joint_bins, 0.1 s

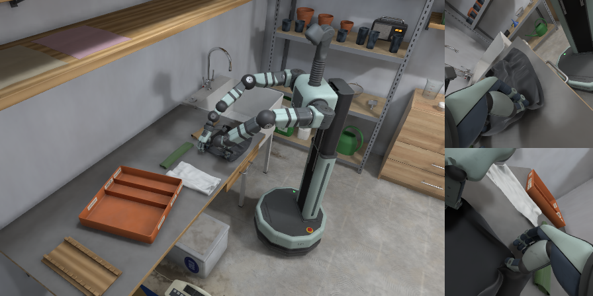R joints 92 2 45 51 15 -16 -65, 644 3 877, 0 0 -100, 68 74 0, 27, tips 12 20 104, 18 59 105, 4 59 105, -10 59 102. L joints 100 8 19 62 -22 -56 -101, 522 84 874, -1 0 -100, 44 90 -1, 0, tips 8 -37 103, 17 -38 104, 1 -45 106, -10 -37 101. Torso joints 783. Base. Camera 740 1450 2039, -11 -78 -62, -99 11 3

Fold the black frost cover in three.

130 128 128 129 129 127 129 103 128 126 128 128 129 128 128 129 128 128 130 128 128 128 128 128 128 128 128 0 128 128 128 128 128 128 128 128 128 128 128 128 128 128 128 128
